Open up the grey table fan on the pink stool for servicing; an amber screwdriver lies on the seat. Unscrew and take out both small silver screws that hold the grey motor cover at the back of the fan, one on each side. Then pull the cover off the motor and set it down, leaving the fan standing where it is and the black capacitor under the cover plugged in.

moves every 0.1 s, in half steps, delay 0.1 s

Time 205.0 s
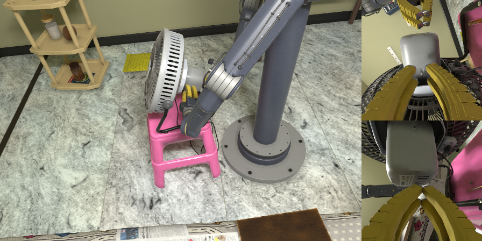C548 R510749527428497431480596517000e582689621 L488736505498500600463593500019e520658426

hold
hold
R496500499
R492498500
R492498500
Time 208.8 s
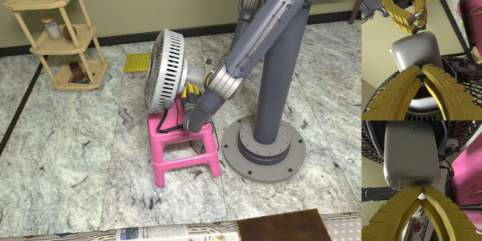C548 R508748526428498431480596518000e580689620 L488736512495498600452588499005e522661428

L502494499500500461500
L500494500501500465500
R498500499 L496494499500500471500e503496490
L492494498500500477500
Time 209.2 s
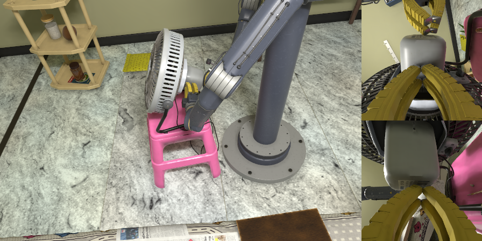C548 R508748526428498431480596518000e580689620 L489735512494499600477597500000e520658428

L493496496500498484500
hold
hold
L496500501500500500500
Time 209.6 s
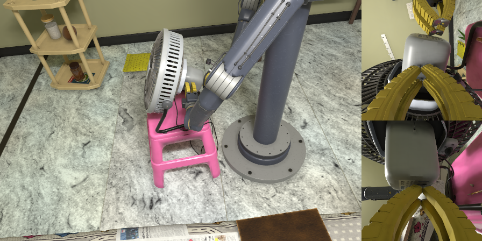C548 R507748526428497431480596518000e580689620 L489735512494500600489599500000e520658426

hold
hold
L500500500500500500500
hold
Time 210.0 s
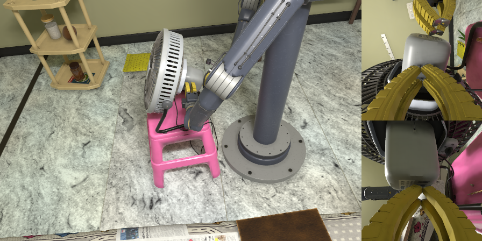C548 R507748526428498431480596518000e580689620 L489735512494500600490599500000e520658426

hold
hold
L500500500500500500510
L498500499
L496500499
